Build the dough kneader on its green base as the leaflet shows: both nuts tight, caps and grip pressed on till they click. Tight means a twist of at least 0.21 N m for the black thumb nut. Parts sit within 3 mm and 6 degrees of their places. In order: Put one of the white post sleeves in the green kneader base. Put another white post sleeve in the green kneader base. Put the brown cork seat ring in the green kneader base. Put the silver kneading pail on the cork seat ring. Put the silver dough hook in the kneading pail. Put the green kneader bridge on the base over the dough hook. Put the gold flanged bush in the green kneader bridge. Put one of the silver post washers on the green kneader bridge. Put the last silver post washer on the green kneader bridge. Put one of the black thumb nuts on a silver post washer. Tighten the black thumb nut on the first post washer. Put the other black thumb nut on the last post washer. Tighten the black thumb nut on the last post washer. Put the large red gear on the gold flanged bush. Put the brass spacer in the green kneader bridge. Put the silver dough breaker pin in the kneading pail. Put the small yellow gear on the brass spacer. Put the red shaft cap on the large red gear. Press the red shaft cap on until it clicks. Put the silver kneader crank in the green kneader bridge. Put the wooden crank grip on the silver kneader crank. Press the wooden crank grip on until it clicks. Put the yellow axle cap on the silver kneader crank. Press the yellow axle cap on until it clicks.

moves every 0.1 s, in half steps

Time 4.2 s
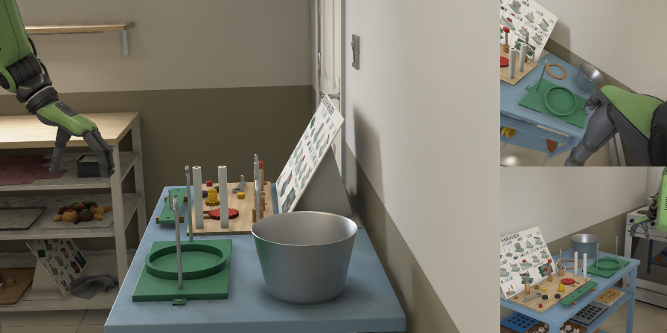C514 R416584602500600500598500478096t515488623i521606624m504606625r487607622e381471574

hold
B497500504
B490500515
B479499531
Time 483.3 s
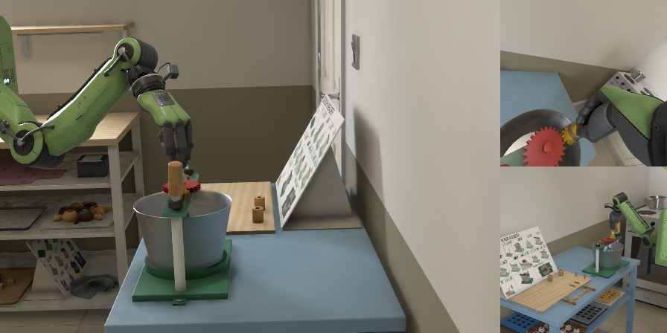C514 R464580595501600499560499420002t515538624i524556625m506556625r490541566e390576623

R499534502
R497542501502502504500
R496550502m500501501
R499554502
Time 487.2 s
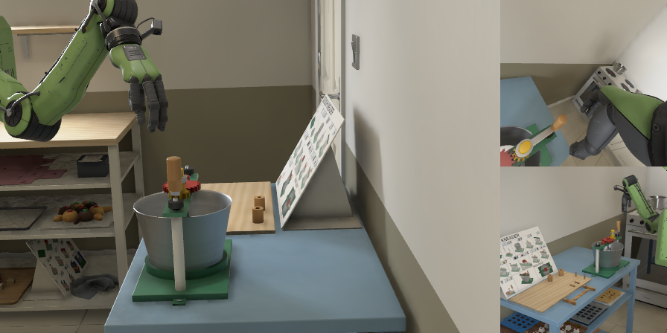C514 R454556576500600500547500411062t515508625i524585625m506585625r490541566e392559612

hold
hold
hold
hold
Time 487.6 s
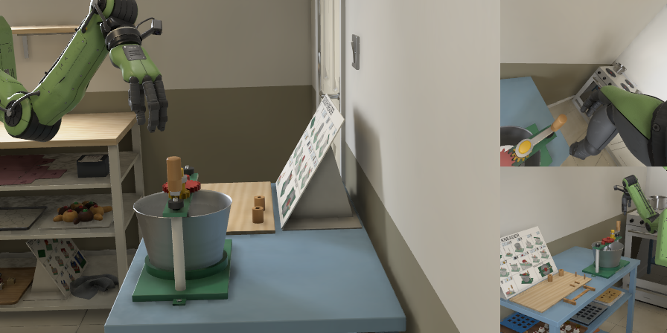C514 R454556576500600500547500411062t515508625i524585625m506585625r490541566e392559612

hold
hold
hold
hold
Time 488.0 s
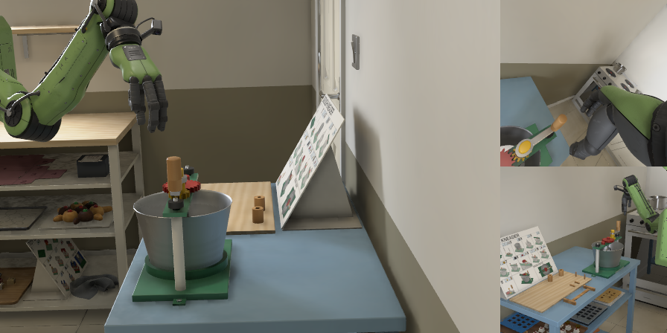C514 R454556576500600500547500411062t515508625i524585625m506585625r490541566e392559612

done
